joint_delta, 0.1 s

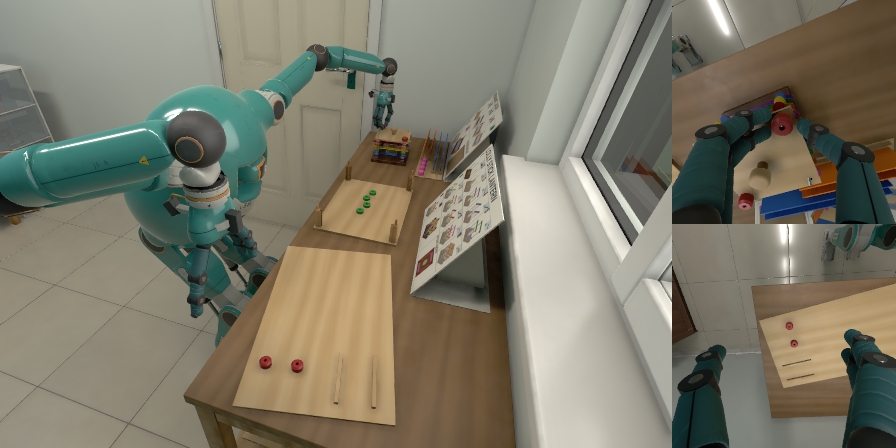R joints 116 122 -68 111 113 -104 -70, 365 -471 251, 0 0 -100, 0 100 0, 126, tips 0 -75 146, 12 74 147, -12 74 147. L joints 33 115 -31 61 -56 78 37, 391 708 123, 1 0 -100, 39 92 1, 28, tips 0 23 145, 12 -22 146, -12 -21 146. Torso joints 346. Base. Camera 668 -838 666, -24 78 -57, 95 31 3

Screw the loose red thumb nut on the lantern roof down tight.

L478509505501521491767501t500499500i500500500m500500500 B500500500
